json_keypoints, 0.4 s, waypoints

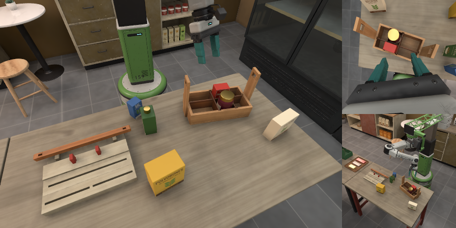R 571 233 221, 34 16 -92, 43 -90 0, 63. Base. Camera 1107 -31 571, -64 15 -75, 23 97 -1
{"arm": {"points": [529.4, 213.6, 332.1, 552.6, 270.6, 221.1, 588.8, 195.7, 221.3]}, "base": [0.0, 0.0, 0.000]}

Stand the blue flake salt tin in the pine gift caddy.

{"arm": {"points": [577.5, 117.3, 331.5, 571.8, 176.3, 219.2, 636.7, 124.3, 219.3]}}
